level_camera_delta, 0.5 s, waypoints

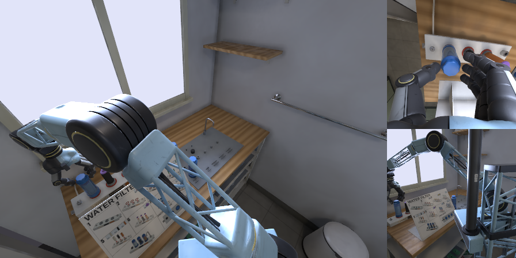R -537 617 389, 4 100 5, 65 -7 76, 51, tips 0 -38 176, 30 34 178, 0 36 178, -30 35 178. Base. Camera 1636, 0 64 77, 100 0 0

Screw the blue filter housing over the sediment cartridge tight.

R501501499499394500499t500500500i500500500m500500499r500500500 B500500500
